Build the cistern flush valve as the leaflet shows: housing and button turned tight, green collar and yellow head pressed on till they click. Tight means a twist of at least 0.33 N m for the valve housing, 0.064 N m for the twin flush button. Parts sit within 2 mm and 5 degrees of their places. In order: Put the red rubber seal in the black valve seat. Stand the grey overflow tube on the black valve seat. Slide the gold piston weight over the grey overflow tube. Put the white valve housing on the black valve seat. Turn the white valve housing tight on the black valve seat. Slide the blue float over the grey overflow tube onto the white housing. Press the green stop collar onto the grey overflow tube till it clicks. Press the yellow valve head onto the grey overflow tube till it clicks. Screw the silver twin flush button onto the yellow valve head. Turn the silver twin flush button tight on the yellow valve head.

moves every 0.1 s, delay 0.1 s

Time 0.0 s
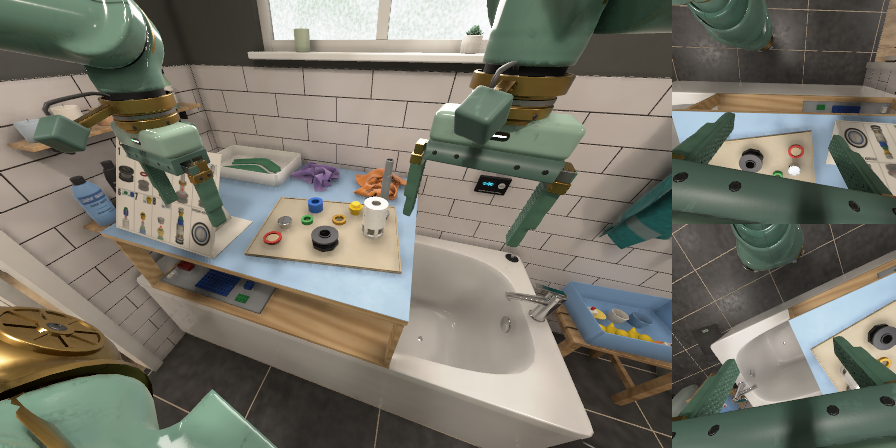C540 R538542304500600500414500550110e586495251 L444550324500600500414500550110e392486274

hold
R500496499 L500497499e502494498
R500489499e497488497 L500490499e505483494
R499481498e495480495 L499481498e507474493
R499475498e494476494 L499475498e506470493
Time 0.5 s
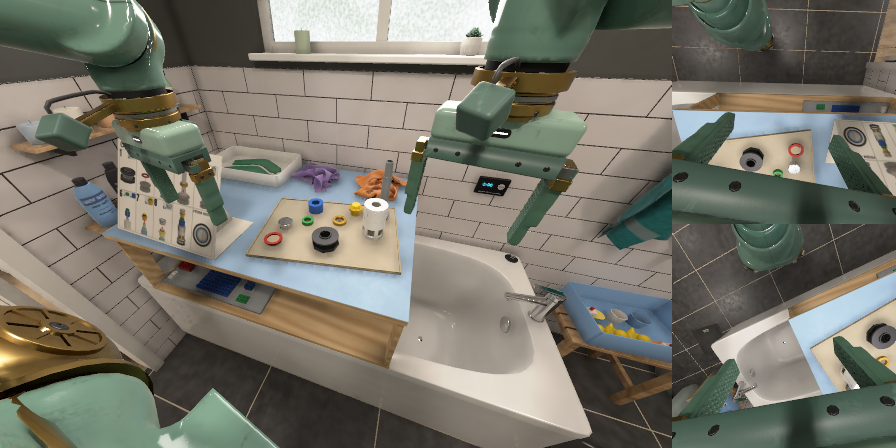C540 R539542305500600500414500550110e586495251 L444549324500600500414500550110e394485273

R500473499e494475494 L500473499e500476498
R500476500e495476495 L500476500e501476499
R500481501e496479497 L501480501e505472498
R501486501e498482498 L501485501e504474500
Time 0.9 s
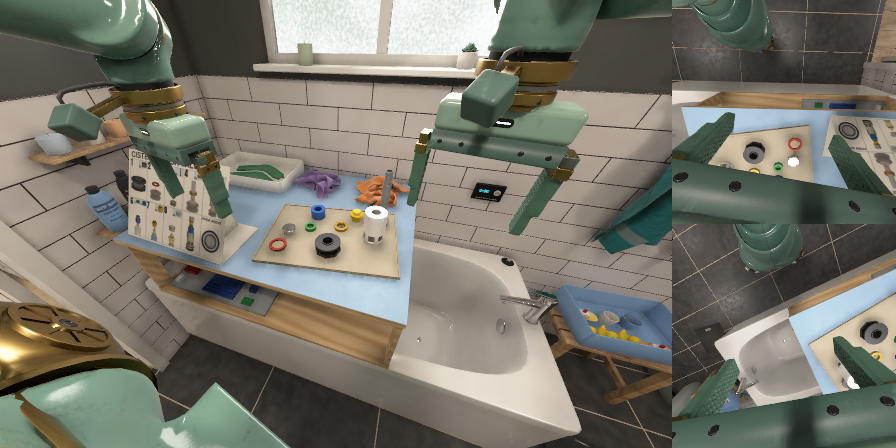C540 R540541307500600500414500550110e585494251 L446548327500600500414500550110e397483275

Le501486502
L500499500
hold
hold
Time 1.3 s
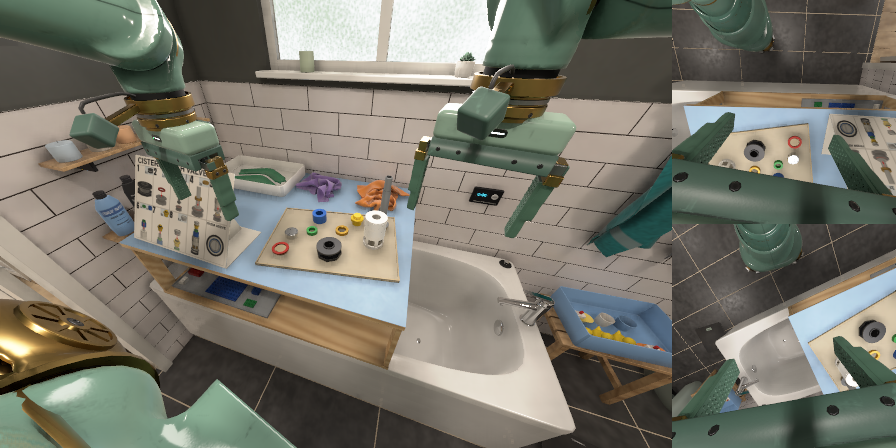C540 R541543309500600500414500550110e585494252 L446550328500600500414500550110e399481276

hold
hold
B502501503
B506503508
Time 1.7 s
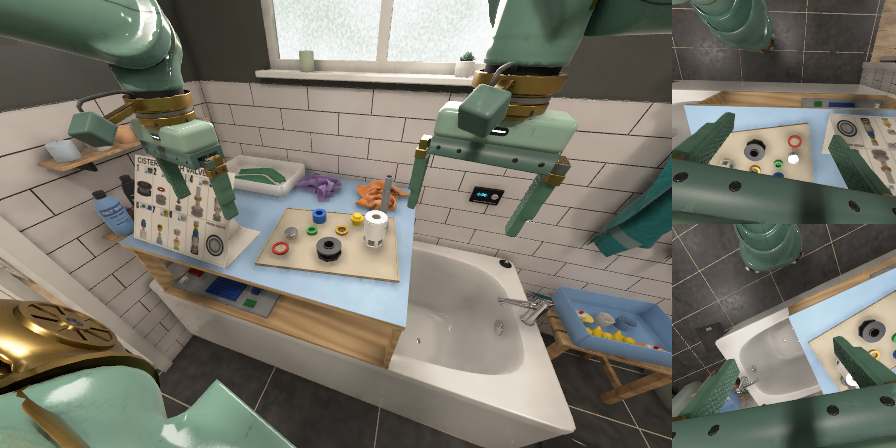C540 R541543309500600500414500550110e585494252 L446550328500600500414500550110e399481276

B511505513
B515508518
B519510523
B522512528
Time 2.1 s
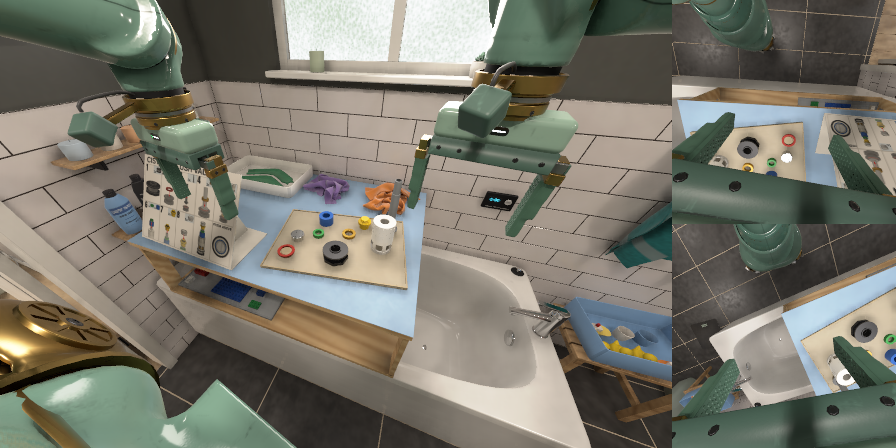C540 R541543309500600500414500550110e585494250 L446550328500600500414500550110e399481276

B525513532
B527514534
B528515536
B529516537
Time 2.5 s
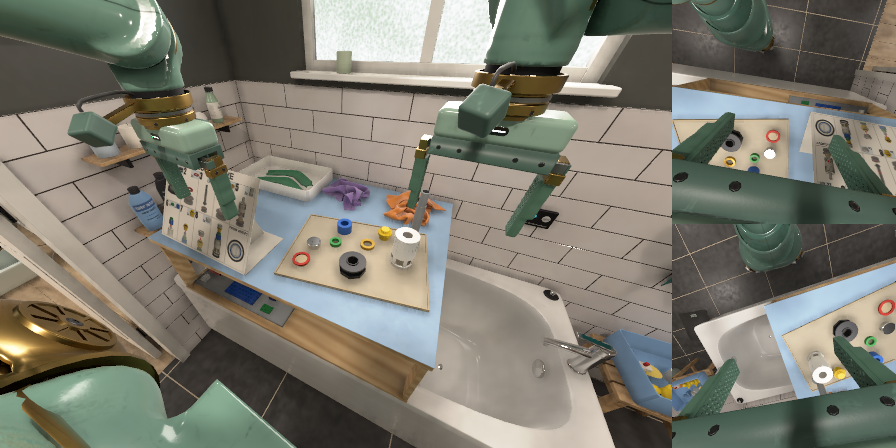C540 R541543309500600500414500550110e586494249 L446550328500600500414500550110e399481276

B530516537
B529515536
B528514535
B526513533
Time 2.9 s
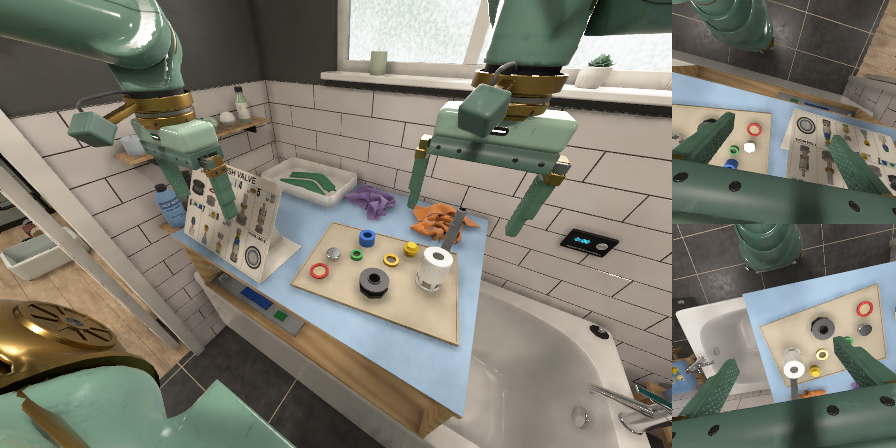C540 R541543309500600500414500550110e586494249 L446550328500600500414500550110e399481275

B523512529
B520511525
B516508520
B512506515
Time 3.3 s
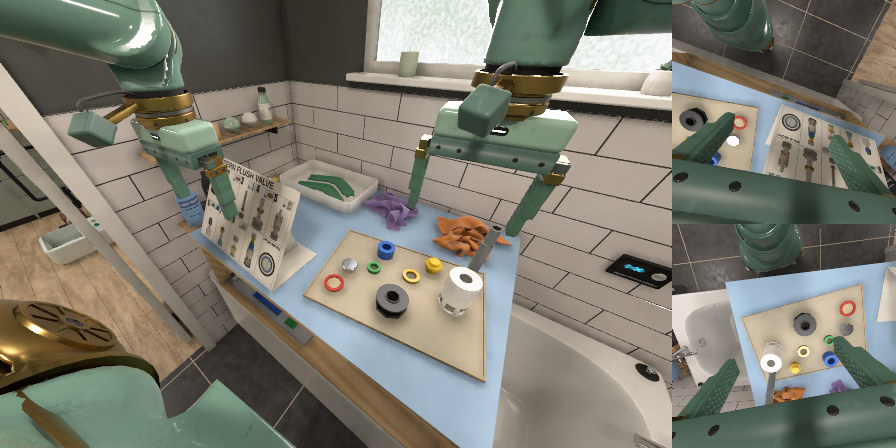C540 R541543309500600500414500550110e586494250 L446550328500600500414500550110e399481276

B507504509
hold
hold
hold
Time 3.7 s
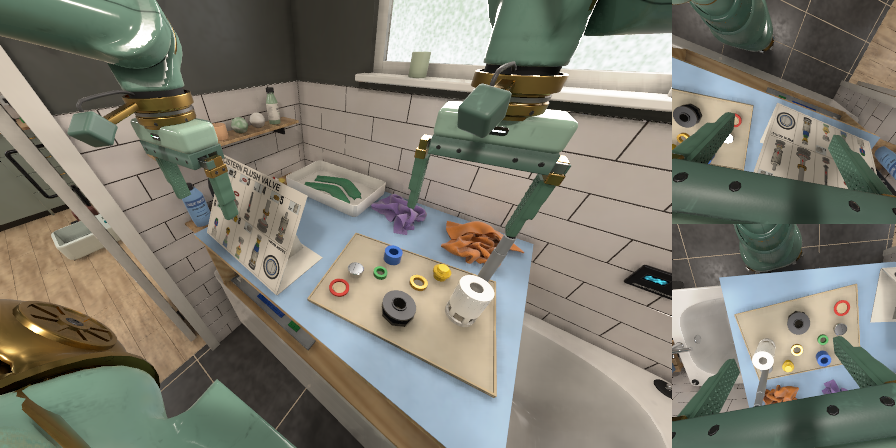C540 R541543309500600500414500550110e585494252 L446550328500600500414500550110e399481276

hold
hold
hold
hold
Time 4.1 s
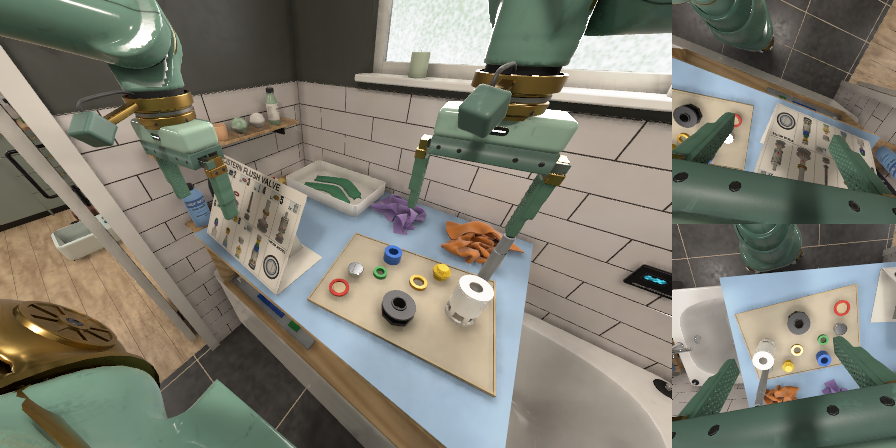C540 R541543309500600500414500550110e585494252 L446550328500600500414500550110e398481276

hold
hold
L497501500500499499500
L493502501501498498500
L488504501501496497500e486511495
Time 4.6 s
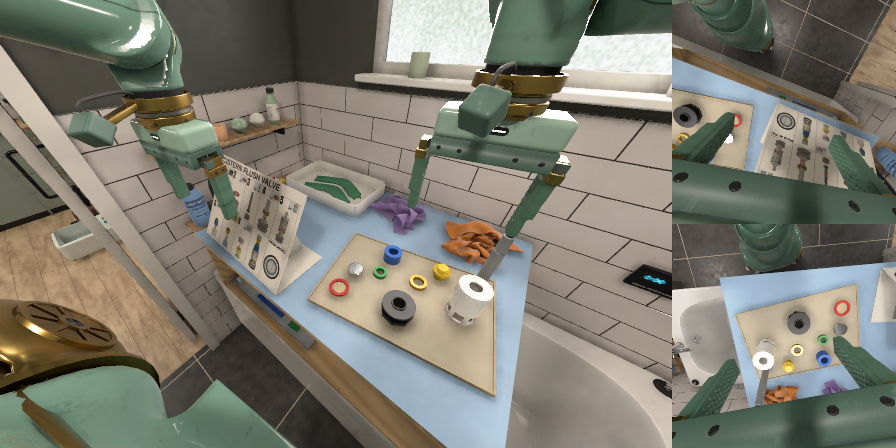C540 R541543309500600500414500550110e585494252 L446550328501600500413501550110e398481276

L484506502501495496500e481517494
L482510502501495495500e477522494
L482514502502494494500e475526493
L483518501501494494500e473532494
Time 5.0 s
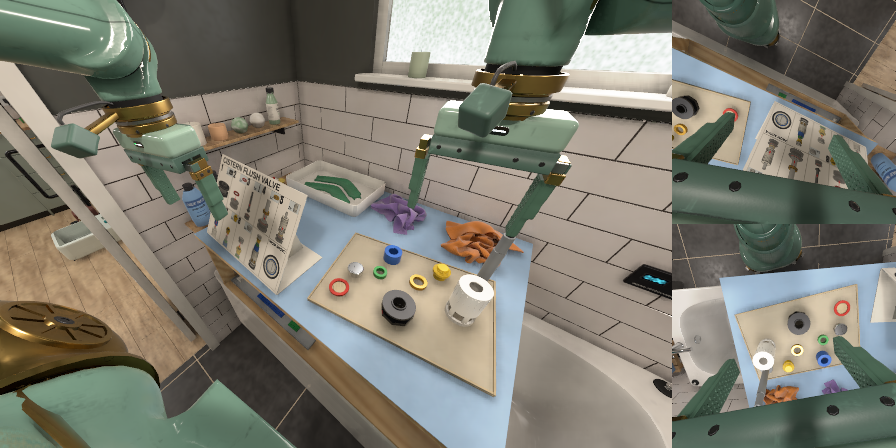C540 R541543309500600500414500550110e585494252 L440553329507600502410506544110e390488274

L486522501501495493500e474538497
L491527502500497492500e475542501
L498530502500498492500e478545506
L506531502500500493500e482547511
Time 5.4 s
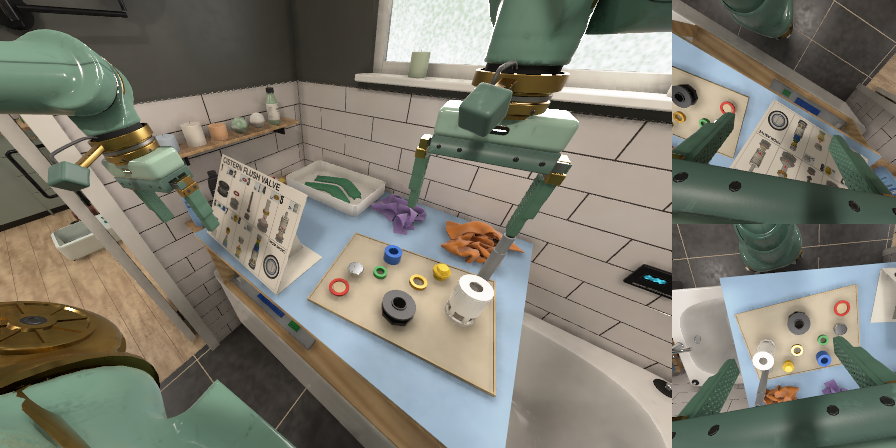C540 R541543309500600500414500550110e585494252 L434563330518598503409516538110e379503272

L514532503500502493500e487548517
L521530503501505494500e493544521
L527527504502507496500e498541526
L532524504503508497500e503538530
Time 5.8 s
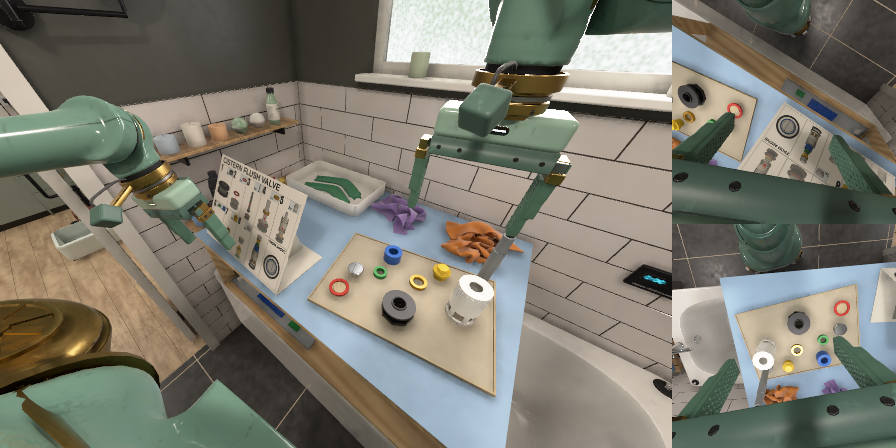C540 R541543309500600500414500550110e585494252 L440577331528596502412525541110e373523279

L535520504504510499500e508533534
L535515504505511500500e511524534
L534510504507511501500e513515533
L531507504508510502500e514508530
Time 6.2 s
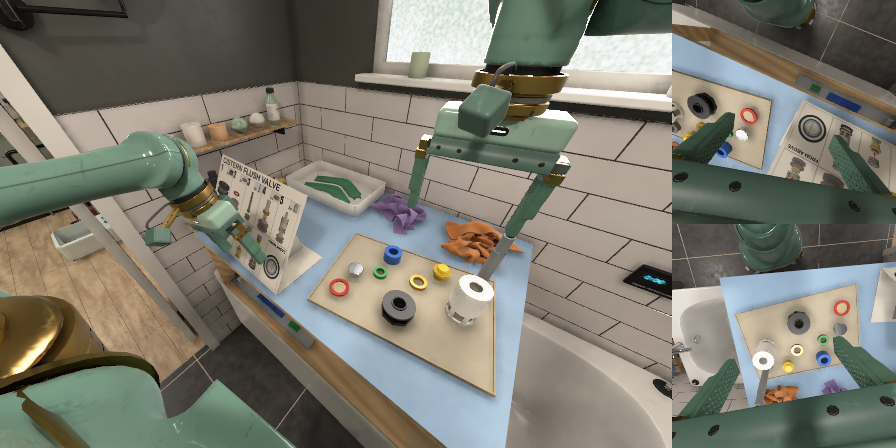C540 R541543309500600500414500550110e585494252 L454586333530595503420524554110e376537292

L528504504508510503500e516504529
L524501504508509504500e516501525
L520499504509508504500e515498522
L515499504508506504500e512497517
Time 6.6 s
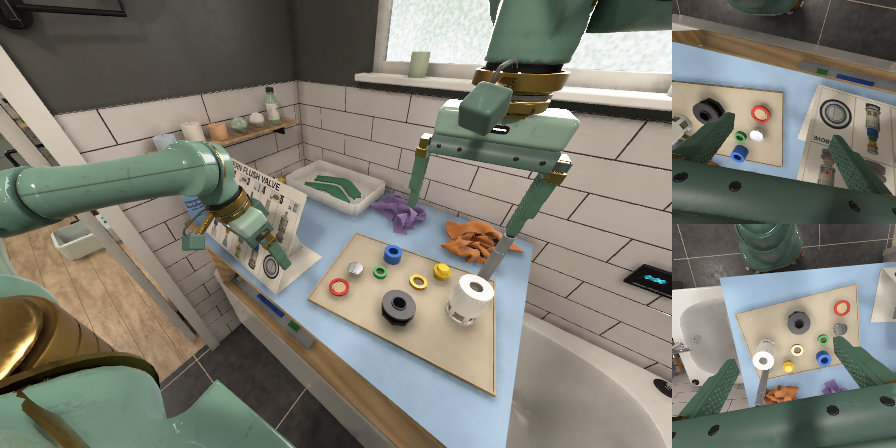C540 R541542309500600500414500550110e585494252 L466587335527596510428513568110e383539305

Re500499500 L511499503506505503500e510492513
L508498503505504503500e508492510
L506497503505503502500e506494508
Le503497504
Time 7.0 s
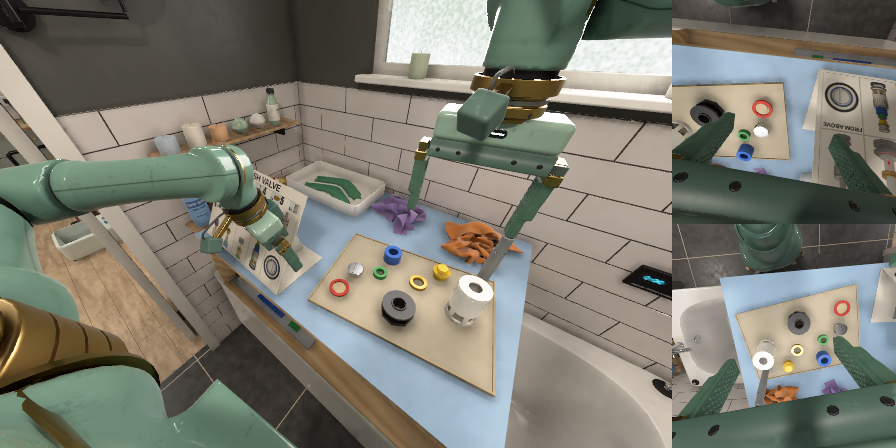C540 R541543309500600500414500550110e585494252 L471588337523596517433503574110e388537311

hold
hold
hold
hold
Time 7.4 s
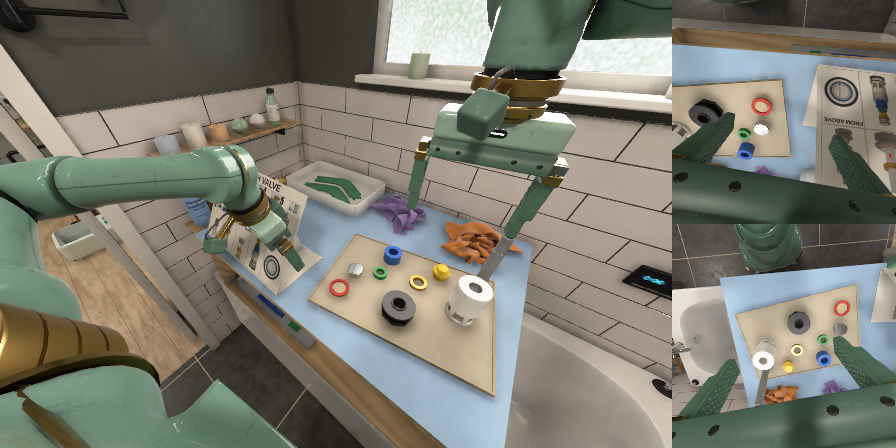C540 R541543309500600500414500550110e585494252 L472588337522596519434500575110e389537312

hold
R499500499500501501500
R496501500500502503500
R492502500500503505500e502503500
R487503500500506508500e503503499
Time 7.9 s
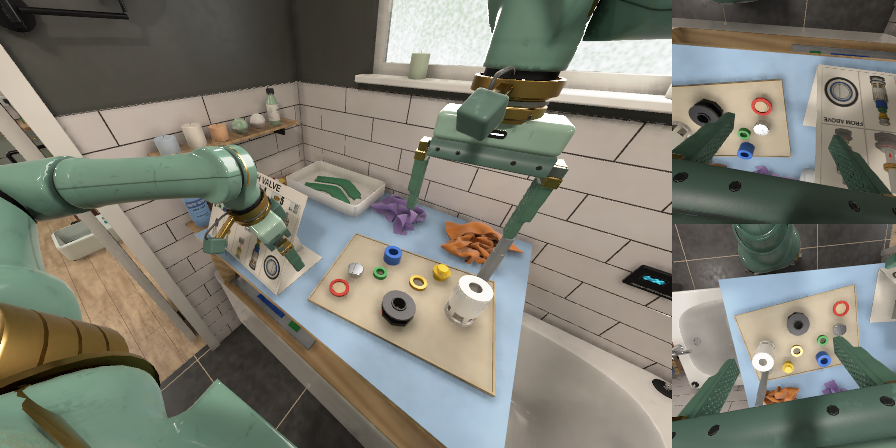C540 R540544309498600500414499552110e586495252 L472588337522596519434500575110e389537312

R482503500500509512500e505503498
R478502500499511515500e507504498
R474501500498513518500e508506499
R470498500496517522500e510507499
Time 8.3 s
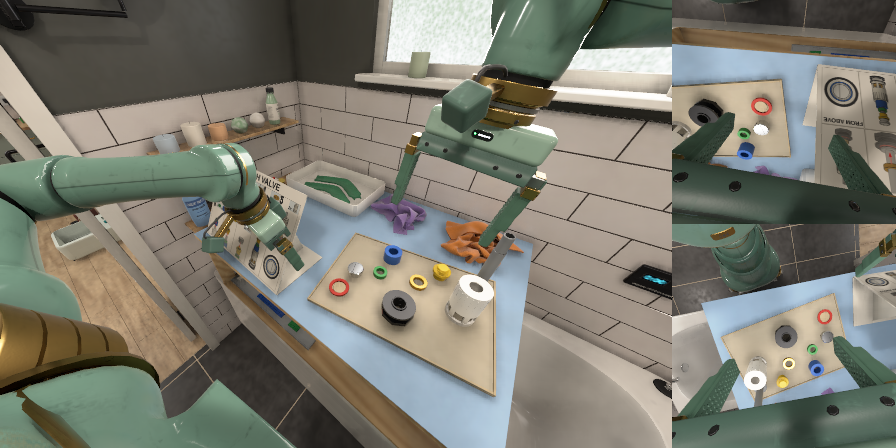C540 R533544309482598501422486561110e587496252 L472587337522596519434500575110e389537311

R466494501494521525500e511508499
R464489502491524528500e512509499
R463483504487527531500e513510498
R465476508483531534500e514511498
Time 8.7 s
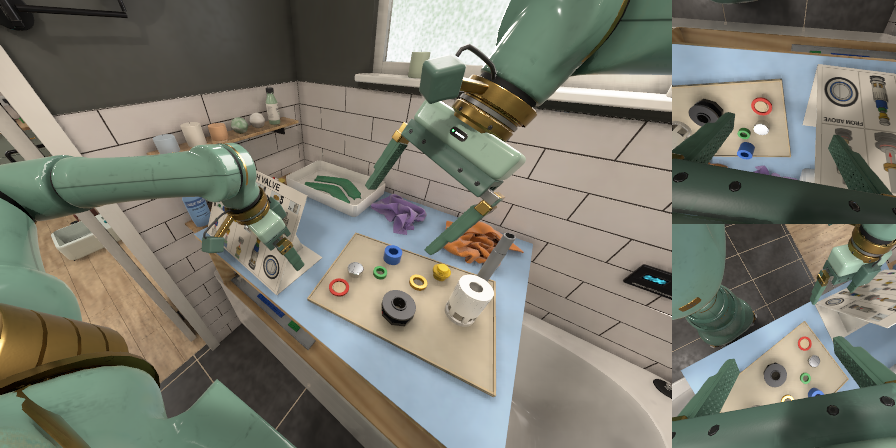C540 R519542310450587503451470582110e591499252 L472587337522596519434500575110e389537311

R469470513478534536500e514511497
R476465518473536539500e515513497
R485462524469537541500e516514496
R496462531464539542500e516515496
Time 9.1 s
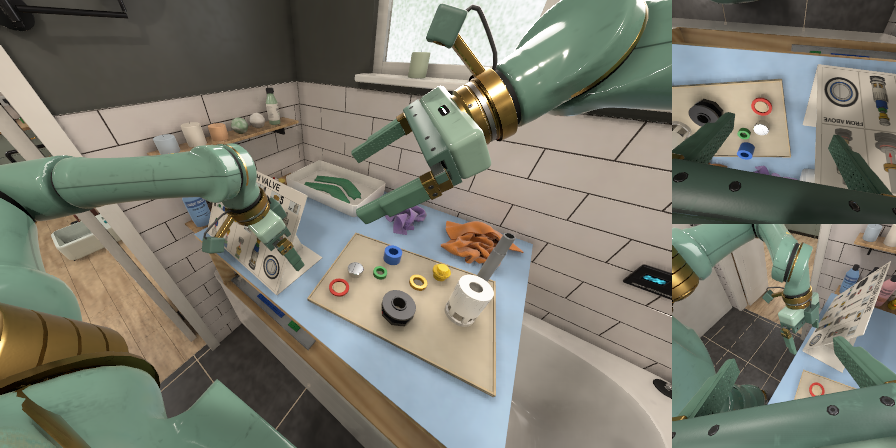C540 R506531315417555514509488599110e596503251 L472587337522596519434500575110e389537311

R509467536459538543500e515515496
R522474540456538545500
R534485544453539546500
R543499543452538545500
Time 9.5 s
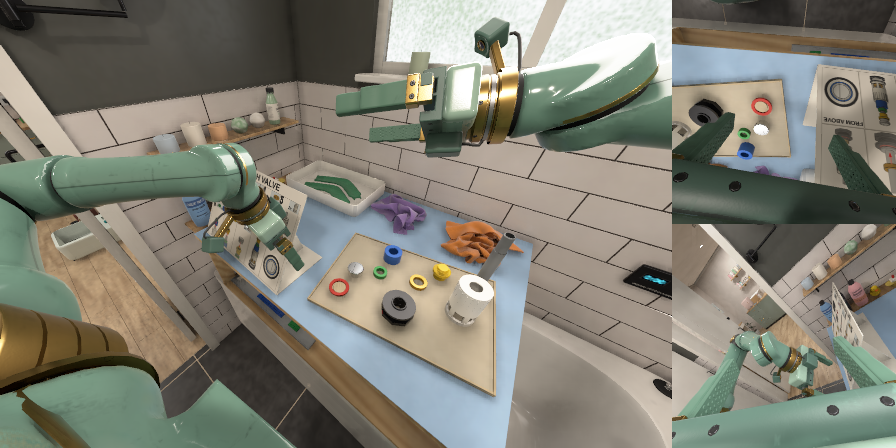C540 R509516330412516544545558568110e602508249 L472587337522596519434500575110e389537311

R551513539452537545500
R555527532453537544500
R557541523454537542500
R556551512455536539500
